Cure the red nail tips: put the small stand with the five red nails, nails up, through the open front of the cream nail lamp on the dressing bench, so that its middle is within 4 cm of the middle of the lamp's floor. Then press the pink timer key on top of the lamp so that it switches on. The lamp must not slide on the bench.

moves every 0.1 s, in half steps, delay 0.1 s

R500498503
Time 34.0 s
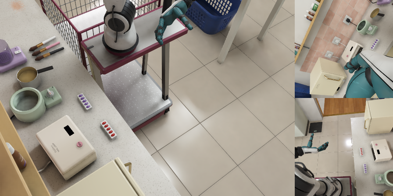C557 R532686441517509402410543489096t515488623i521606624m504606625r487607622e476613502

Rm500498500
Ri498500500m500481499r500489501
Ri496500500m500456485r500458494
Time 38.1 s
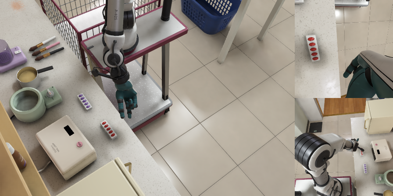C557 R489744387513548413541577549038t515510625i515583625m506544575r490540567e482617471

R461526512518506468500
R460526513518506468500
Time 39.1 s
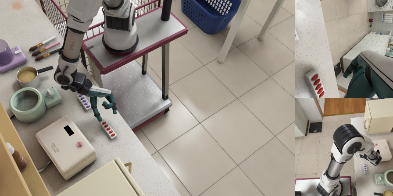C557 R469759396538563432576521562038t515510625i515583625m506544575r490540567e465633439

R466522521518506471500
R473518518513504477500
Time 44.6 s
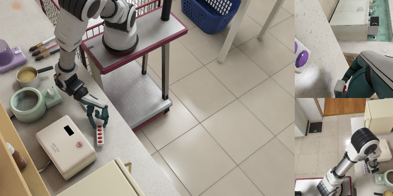C557 R463770389509562422599501512012t515528624i515565625m506545563r490542556e455643429

R485498484498536501500
R487498483498538501500
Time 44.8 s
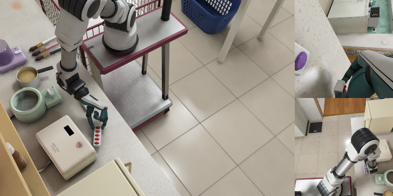C557 R461770387500562421600501500012t515528624i515565625m506545563r490542556e456643429

R485498481497540500500
R485498481497540500500e526502491
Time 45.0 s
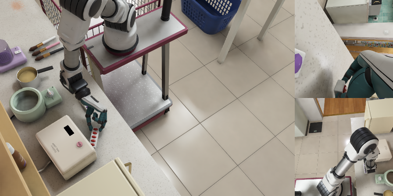C557 R459770384489562422599501487012t515528624i515565625m506545563r490542556e457643429

R484500479498542501500e529502488
R489500479498542501500
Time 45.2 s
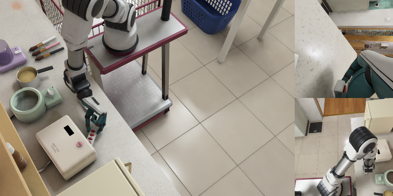C557 R457771382478561424596501473012t515528624i515565625m506545563r490542556e460643428

R487500480498542501500
R488502481498540501500
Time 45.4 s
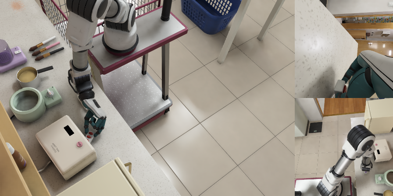C557 R455771380467561428591501459012t515528624i515565625m506545563r490542556e463643427

R488502481498540501500
R491500482497540500500
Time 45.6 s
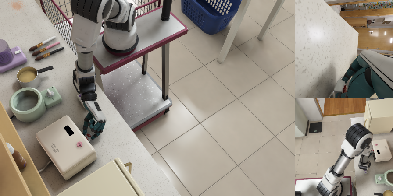C557 R453772378457561433584501446012t515528624i515565625m506545563r490542556e466643426

R492500483497538500500
R493502488498534501500
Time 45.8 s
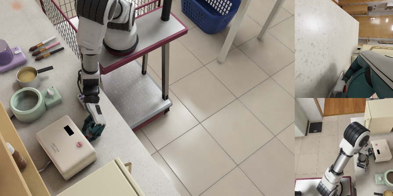C557 R452772376448560440576500435012t515528624i515565625m506545563r490542556e470644425

R494506492498526501500
R494508495498516501500
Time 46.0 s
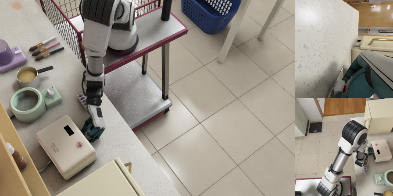C557 R451773375441560446568500427012t515528624i515565625m506545563r490542556e473645424

R496504498
hold
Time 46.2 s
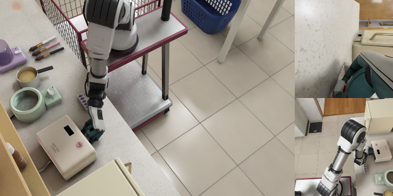C557 R450774374439560448565500424012t515528624i515565625m506545563r490542556e474646422

hold
hold
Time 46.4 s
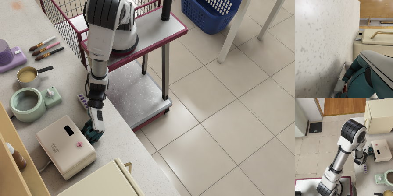C557 R450774374439560448565500424012t515528624i515565625m506545563r490542556e474646422

Rt500513497i502487497r500501500
Rt500504499i501496499
Rt500499500i500501500r500499500
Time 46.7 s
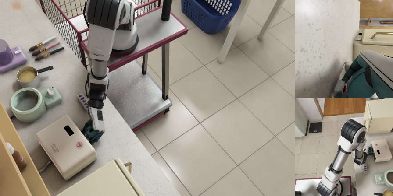C557 R450774374439560448565500424012t515528624i515566625m506545563r490543556e474646422

Rt501497500i500503500r500499500
Rt500495500i500505500
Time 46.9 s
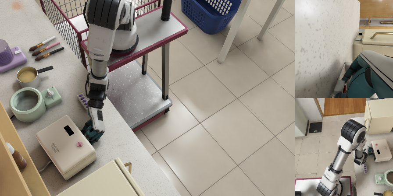C557 R450774374439560448565500424015t515526624i515567625m506545563r490542556e474646422

Rt500490500i500510500m500499505r500499504
Rt500493500i500507500m500498507r500499505
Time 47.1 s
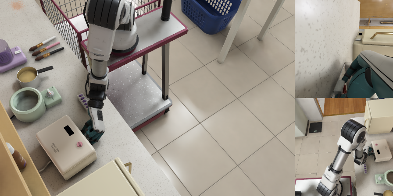C557 R450774374439560448565500424019t515523624i515570625m506545563r490542556e474646422

Rm500498507r500500507
Rm500500506r500499506
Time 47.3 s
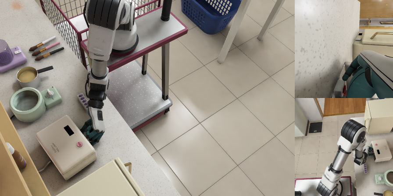C557 R450774374439560448565500424026t515518624i515576626m506543569r490541560e474646422

hold
R501496502500502500500m500501503
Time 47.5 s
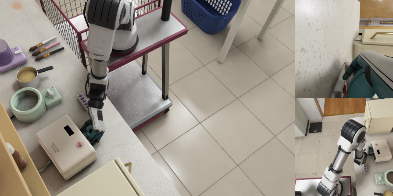C557 R450774374439560448565500424027t515518624i515576626m506543572r490540564e474646422

R508494504500506500500r500500501
R518490507500512500500
